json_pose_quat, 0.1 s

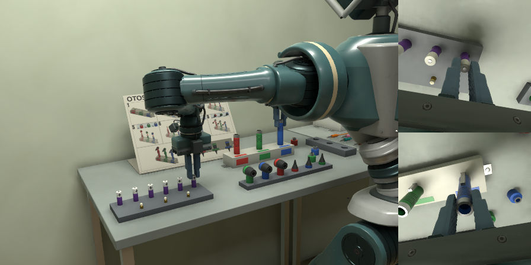R 499 -75 925, 0 0 -100, 1 -100 0, 22. L 355 370 858, 1 0 -100, 1 -100 0, 13. Base. Camera -587 796 1248, 87 -42 -24, -44 -89 -5
{"right": {"position": [0.499, -0.075, 0.925], "rotation": [0.001, 1.000, 0.003, -0.001], "gripper": 0.022}, "left": {"position": [0.355, 0.370, 0.858], "rotation": [0.002, 1.000, 0.004, 0.004], "gripper": 0.013}, "base": [0.000, 0.000, 0.000]}

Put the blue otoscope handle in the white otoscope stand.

{"right": {"position": [0.499, -0.075, 0.911], "rotation": [0.002, 1.000, 0.002, 0.000], "gripper": 0.016}, "left": {"gripper": 0.009}}
